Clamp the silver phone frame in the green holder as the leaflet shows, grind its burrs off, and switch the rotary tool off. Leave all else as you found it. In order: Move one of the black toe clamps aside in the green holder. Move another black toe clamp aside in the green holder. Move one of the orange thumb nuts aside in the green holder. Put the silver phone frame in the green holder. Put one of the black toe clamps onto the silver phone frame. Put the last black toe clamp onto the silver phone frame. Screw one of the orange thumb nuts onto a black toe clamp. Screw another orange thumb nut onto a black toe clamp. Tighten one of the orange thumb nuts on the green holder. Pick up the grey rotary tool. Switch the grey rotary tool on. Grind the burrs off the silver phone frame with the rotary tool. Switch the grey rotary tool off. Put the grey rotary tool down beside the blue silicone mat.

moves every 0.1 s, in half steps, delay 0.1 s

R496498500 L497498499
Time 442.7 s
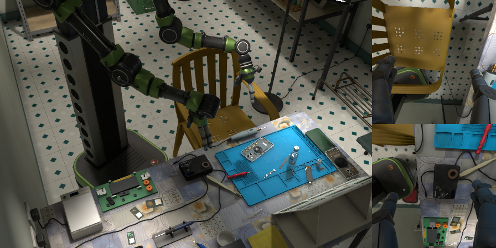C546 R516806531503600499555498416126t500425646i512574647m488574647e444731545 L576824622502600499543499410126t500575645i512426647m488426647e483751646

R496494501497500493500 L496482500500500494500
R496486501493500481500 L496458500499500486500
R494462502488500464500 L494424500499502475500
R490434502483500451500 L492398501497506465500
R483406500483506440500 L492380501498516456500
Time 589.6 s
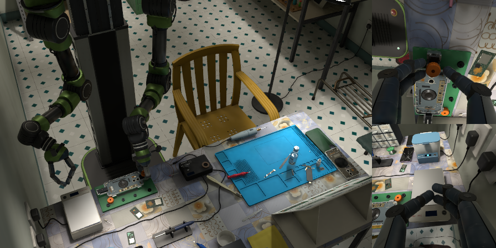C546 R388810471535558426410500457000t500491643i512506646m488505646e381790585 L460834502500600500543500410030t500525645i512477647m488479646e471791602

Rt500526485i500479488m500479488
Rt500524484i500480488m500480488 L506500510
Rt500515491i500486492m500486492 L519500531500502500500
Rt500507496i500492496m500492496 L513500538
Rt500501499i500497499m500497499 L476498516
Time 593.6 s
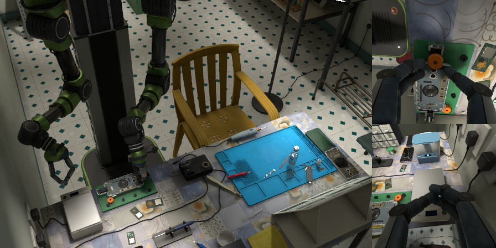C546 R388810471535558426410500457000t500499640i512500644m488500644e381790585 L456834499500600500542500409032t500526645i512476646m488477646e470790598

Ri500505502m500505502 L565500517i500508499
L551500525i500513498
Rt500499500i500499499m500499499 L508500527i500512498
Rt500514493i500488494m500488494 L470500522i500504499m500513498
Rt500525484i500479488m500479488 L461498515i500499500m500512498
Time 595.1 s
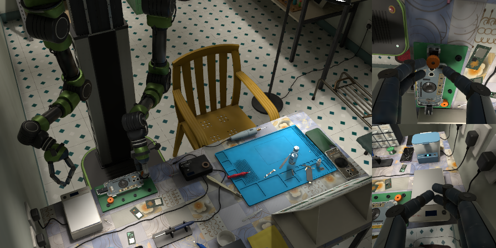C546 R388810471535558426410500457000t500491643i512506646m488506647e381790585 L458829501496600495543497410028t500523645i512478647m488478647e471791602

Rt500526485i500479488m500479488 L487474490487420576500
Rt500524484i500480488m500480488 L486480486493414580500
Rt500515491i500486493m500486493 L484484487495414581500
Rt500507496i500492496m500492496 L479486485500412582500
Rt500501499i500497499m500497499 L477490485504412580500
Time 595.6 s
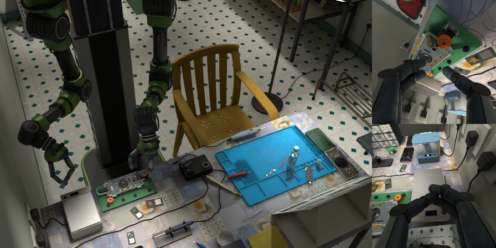C546 R388810471535558426410500457000t500500639i512500643m488500643e381790585 L454823498457586473580522444029t500523645i512478647m488478647e473791606

Rt500496502i500502501m500502501 L476494484510412580500
Rt500492504i500506503m500506503 L474498482514412580500
Rm500505502 L473498481520412578500
L470500479524410577500
Rt500500499i500499499m500499499 L469500480527410575500
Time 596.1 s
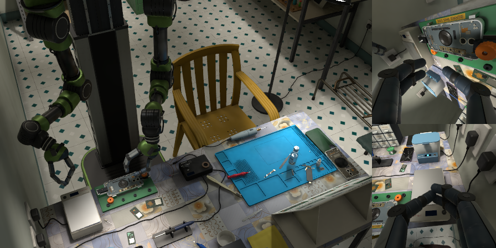C546 R388810471535558426410500457000t500493642i512505646m488504646e381790585 L448821493441559444572569497029t500523645i512478647m488478647e473791610

Rt500514493i500488494m500488494 L467500481530410572500
Rt500525485i500479488m500479488 L466500479536410570500
Rt500524485i500480488m500480488 L465498477540412568500
Rt500515491i500486492m500486492 L464498475545412566500
Rt500507496i500492496m500492496 L464496475549412565500
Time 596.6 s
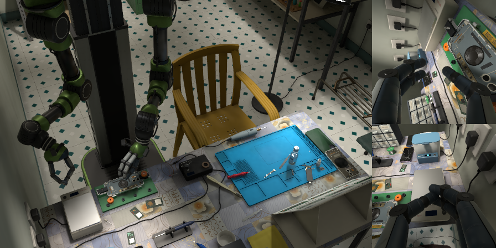C546 R388810471535558426410500457000t500500639i512500644m488500644e381790585 L442821488459547422515588545029t500523645i512478647m488478647e473791608

Rt500501499i500497499m500497499 L463498476556412560500
Rt500496502i500502501m500502501 L464496475559412556500
Rt500492504i500506503m500506503 L464498473565414552500
Ri500505502m500505502 L466498473570416548500
L468504474574420542500
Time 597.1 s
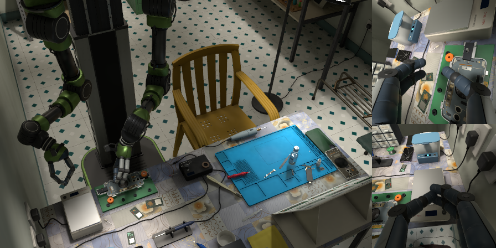C546 R388810471535558426410500457000t500497641i512502645m488502645e381790585 L435821483485565426447558562029t500523645i512478647m488478647e470790596

Rt500499500i500499499m500499499 L473508476578424534500
Rt500514492i500488494m500488494 L479512480577434526500
Rt500525484i500479488m500479488 L485514484574442518500
Rt500524484i500480488m500480488 L489522487566454510500
Rt500514492i500487493m500487493 L489528489558466505500
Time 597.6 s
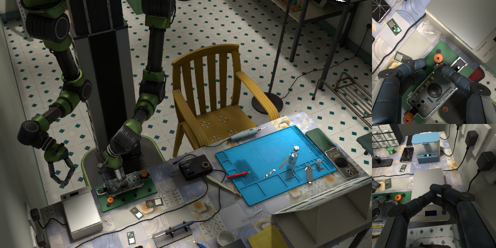C546 R388810471535558426410500457000t500498639i512501644m488501644e381790585 L430824478496593464410512542029t500523645i512478647m488478647e465782574

Rt500507496i500493496m500493496 L490536491549480500500
Rt500501500i500497499m500497499 L490536491540492497500
Rt500496502i500502501m500502501 L493528494526498496500
Rt500492504i500506503m500506503
Rt500492503
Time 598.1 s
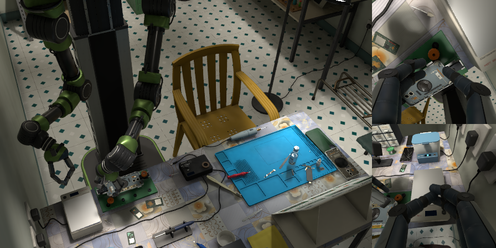C546 R388810471535558426410500457000t500497640i512502645m488502645e381790585 L428831476499600499404499529029t500523645i512478647m488478647e462770556

hold
Rt500500501i500499500m500499500 L501498504500500500500
Rt500514493i500488494m500488494
Rt500525485i500479488m500479488 L499506498
Rt500524484i500480487m500480487 L498520490
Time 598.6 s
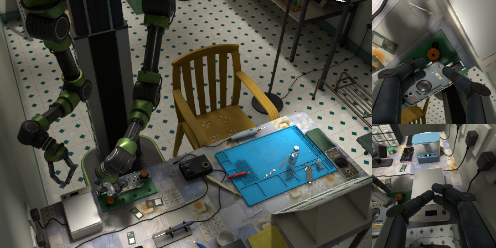C546 R388810471535558426410500457000t500495642i512503645m488503645e381790585 L428832477500600500404500529029t500523645i512478647m488478647e462770556

Rt500514491i500487492m500487492 L495532483
Rt500507496i500493496m500493496 L495540483
Rt500501500i500498499m500498499 L497540486
Rt500495503i500502502m500502502 L500536494
Rt500491504i500506503m500506503 L501526497
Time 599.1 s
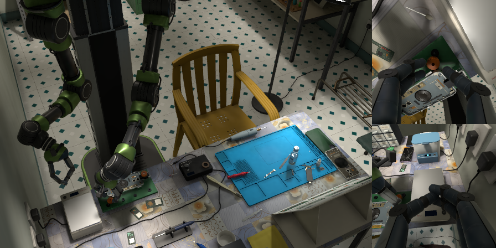C546 R388810471535558426410500457000t500499639i512500644m488500644e381790585 L427838474500600501404500529029t500523645i512478647m488478647e461766551

hold
hold
Rt500499501i500499500m500499500
Rt500514493i500488494m500488494
Rt500525485i500479488m500479488
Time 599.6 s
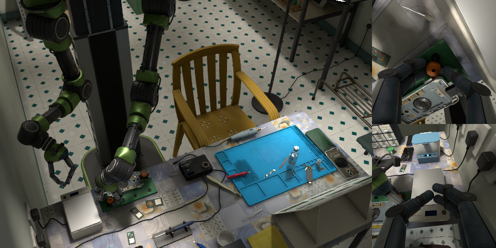C546 R388810471535558426410500457000t500491643i512505646m488505646e381790585 L427841473500600500404500529029t500523645i512478647m488478647e461764550

Rt500523485i500480488m500480488 Lt500498500i500503500m500502500
Rt500514492i500487493m500487493 Lt500496500i500505500m500505500
Rt500507497i500493497m500493497 Lt500496500i500505500
Rt500501500i500498499m500498499 Lt500496500i500505500m500505500
Rt500496502i500502501m500502501 Lt500496500i500505500m500505500
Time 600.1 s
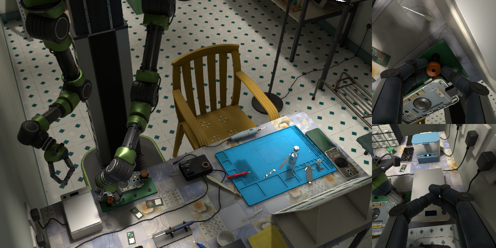C546 R388810471535558426410500457000t500499639i512500644m488500644e381790585 L427841473500600500404500529022t500520645i512482647m488482647e461765550

Rt500492503i500505502m500505502 Lt500501500i500502500m500505500
Rt500492503i500505502 Lt500498499i500502499m500502499
Rm500504502 Lt500494498i500504498m500503498
Rt500499500i500499500m500500501 Lt500490497i500506498m500505498
Rt500514493i500488494m500489494 Lm500505498
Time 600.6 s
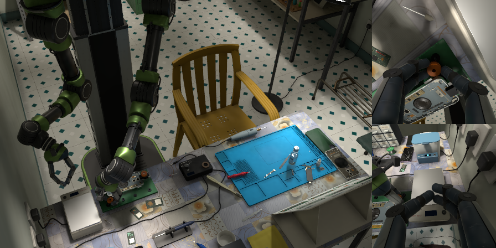C546 R388810471535558426410500457000t500491643i512505646m488505646e381790585 L427841473500600500404500529018t500520645i512484647m488484647e461765550

Rt500525485i500479488m500479488 Li500507498m500506498
Rt500524485i500480488m500480487
Rt500514492i500487493m500487493
Rt500507496i500492496m500493496
Rt500501500i500497499m500498499
Rt500495502i500502501m500502501
Rt500491504i500506503m500506503
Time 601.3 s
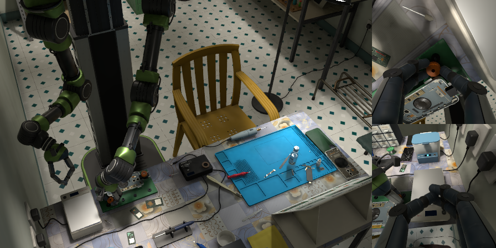C546 R388810471535558426410500457000t500499639i512500644m488501644e381790585 L427841473500600500404500529017t500518645i512484647m488484646e461765550

hold
L499496503
Rt500499501i500499500m500499500 L499494503
Rt500514493i500488494m500488494 L499490503
Rt500525485i500479488m500479488 L501484502
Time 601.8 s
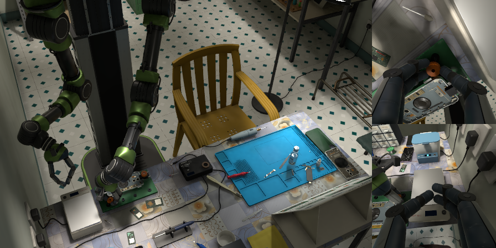C546 R388810471535558426410500457000t500494641i512503646m488503645e381790585 L427841473500600500404500529017t500518645i512484647m488484646e461765550

Rt500524484i500480487m500480487 L501478502
Rt500514491i500487492m500487492 L501474504
Rt500507496i500493496m500493496 L501468504
Rt500501500i500498499m500498499 L501470504
Rt500495503i500502502m500502502 L501478502
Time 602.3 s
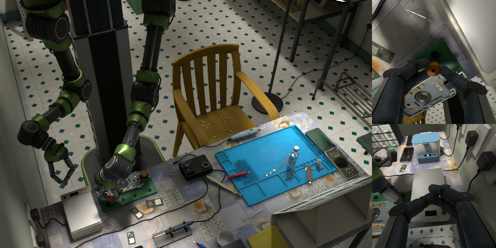C546 R388810471535558426410500457000t500500639i512500643m488500643e381790585 L427836473500600500404500529017t500518645i512484647m488484646e461766551

Rt500491504i500506503m500506503 L501488502
hold
L501496502
Rt500499501i500499500m500499500
Rt500514493i500488494m500488494
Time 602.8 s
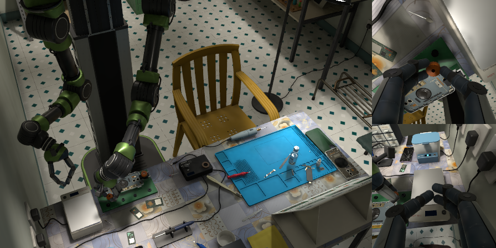C546 R388810471535558426410500457000t500491643i512505646m488506646e381790585 L427834473500600500404500529017t500518645i512484647m488484646e461766552

Rt500525485i500479488m500479488 L498486505483504500500
Rt500524485i500480488m500480488 L497470510460510503500
Rt500514491i500487492m500487492 L496462517437530499500
Rt500507496i500492496m500492496 L497466519422550494500
Rt500501500i500497499m500497499 L498474518416568484500
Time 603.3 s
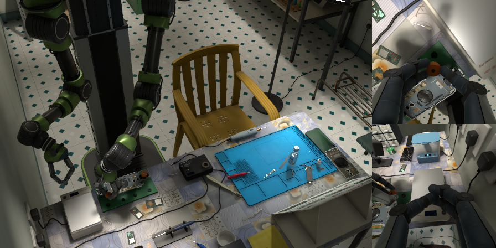C546 R388810471535558426410500457000t500500639i512500644m488500643e381790585 L426830473498598478407507537017t500518645i512484647m488484646e462774561

Rt500496502i500502501m500502501 L499480513417578475500
Rt500491504i500506503m500506503 L499480513420584467500
L500480511424588461500
L500480511429590457500
Rt500500501i500499499m500499499 L499480509433592451500
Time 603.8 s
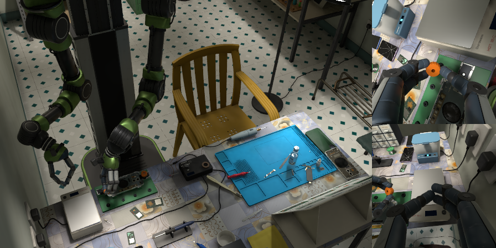C546 R388810471535558426410500457000t500492642i512505647m488505646e381790585 L426826475488572432444552565017t500518645i512484647m488484646e465785583

Rt500515493i500488494m500488494 L497480510441594448500
Rt500526484i500479487m500479488 L495482510446594444500
Rt500524484i500480488m500480488 L494484513451596440500
Rt500515490i500487492m500487492 L492488514454596438500
Rt500507496i500493496m500493496 L491490514459596434500
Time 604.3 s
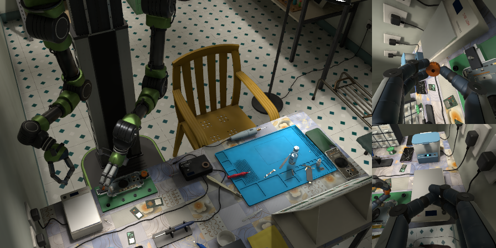C546 R388810471535558426410500457000t500500639i512499643m488499643e381790585 L424822476461551424512585551017t500518645i512484647m488484646e467788592

Rt500501499i500497499m500498499 L489494515463596433500
Rt500496502i500502501m500502501 L489496515468596431500
Rt500492504i500506503m500506503 L488500513472596429500
L487502511478594427500
Rt500493503 L487506511483594423500
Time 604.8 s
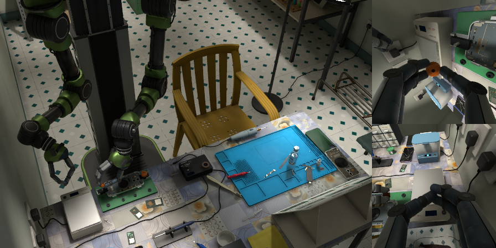C546 R388810471535558426410500457000t500495641i512503645m488503645e381790585 L422821479441559446570571501017t500518645i512484647m488484646e467788591

Rt500499500i500499500m500499500 L488508509486592422500
Rt500514493i500488494m500488494 L490510506492592419500
Rt500526485i500479488m500479488 L491512506497590422500
Rt500524485i500480488m500480488 L491512504502586422500
Rt500514491i500487492m500487492 L491512504504580428500
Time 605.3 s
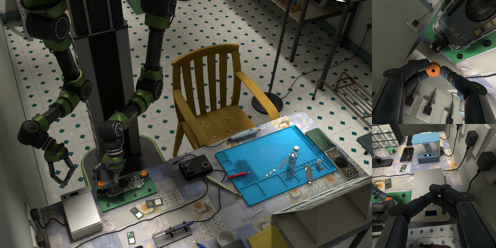C546 R388810471535558426410500457000t500500639i512500644m488500644e381790585 L420824481456587477579526445017t500518645i512484647m488484646e462786584

Rt500507496i500492496m500492496 L493510503505572431500
Rt500501499i500497499m500497499 L493510503508562439500
Rt500496502i500502501m500502501 L493510505509552447500
Rt500492504i500505503m500505503 L493516505511538461500
Ri500505502m500505502 L492524507511526474500
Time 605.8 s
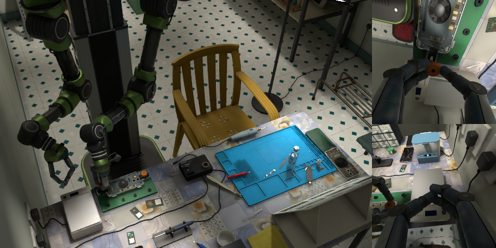C546 R388810471535558426410500457000t500497640i512502645m488502645e381790585 L419827481492600495550499414017t500518645i512484647m488484646e454781577

Rt500493503 L494524507
Rt500499500i500499499m500499499 L496514506506506493500
Rt500514493i500488494m500488494
Rt500526484i500479488m500479488
Rt500524484i500480488m500480488
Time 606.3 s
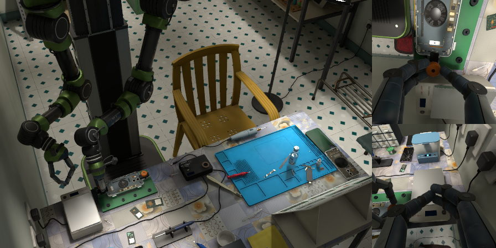C546 R388810471535558426410500457000t500496641i512502645m488502644e381790585 L418830482501600500543500410017t500518645i512484647m488484646e451779574

Rt500515491i500487492m500487492
Rt500507496i500493496m500493496
Rt500501499i500497499m500497499 L503500501499500503500
Rt500496502i500502501m500502501 L503502501
Rt500492504i500506503m500506503 L503506503
L503510503
Rt500493503 L501514504
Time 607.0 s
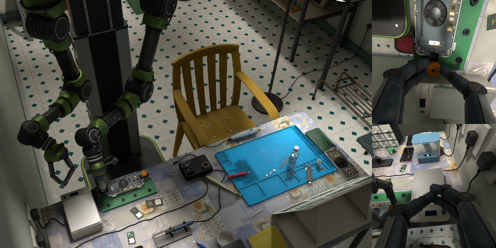C546 R388810471535558426410500457000t500496641i512503645m488503645e381790585 L418831482500600500543500410017t500518645i512484647m488484646e452780574

Rt500500501i500499500m500499500 L501512502
Rt500514493i500488494m500488494 L501512502
Rt500525485i500479488m500479488
Rt500524484i500480488m500479488
Rt500515491i500486492m500486492
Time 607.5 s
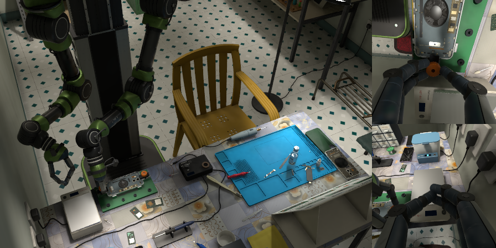C546 R388810471535558426410500457000t500500639i512500644m488500644e381790585 L418834482499600500543500410017t500518645i512484647m488484646e452780574

Rt500507496i500492496m500492496
Rt500501499i500497499m500498499
Rt500496502i500502501m500502501
Rt500491504i500506503m500506503 L501500502t500494498i500506498
L501502502t500497499i500503499m500503499
Rt500493503 L501504504499502498500t500501500i500499500m500499500
Rt500499500i500499499m500500499 Lt500502500i500498500m500498500
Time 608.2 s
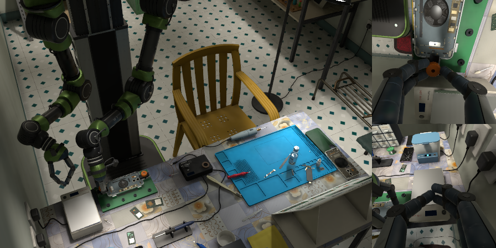C546 R388810471535558426410500457000t500492643i512505646m488505646e381790585 L418834482499600500543500410018t500518645i512483647m488483647e452780574

Rt500515493i500488494m500488494 L502504506t500503500i500497500m500497500
Rt500525485i500479488m500479488 L513502521t500504500i500496500m500496500
Rt500524484i500480488m500480488 L522500541t500505500i500494500m500494500
Rt500515491i500487492m500487492 L496498529
Rt500507496i500493496m500493496 L457498500m500497500
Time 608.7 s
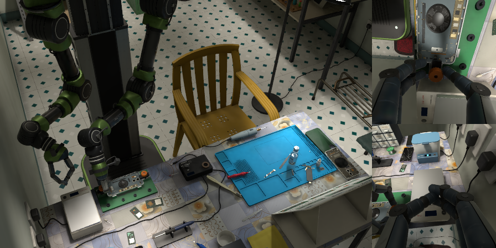C546 R388810471535558426410500457000t500500639i512499643m488499643e381790585 L420834486500600500542500409029t500524645i512478647m488478647e453781577

Rt500501499i500498499m500498499 L451496457m500499500
Rt500496502i500502501m500502501 L475496430
Rt500492504i500506503m500506503 L516498447t500495500
Rt500492504 L545498478t500498500
Rt500493503 L561498508i500505499
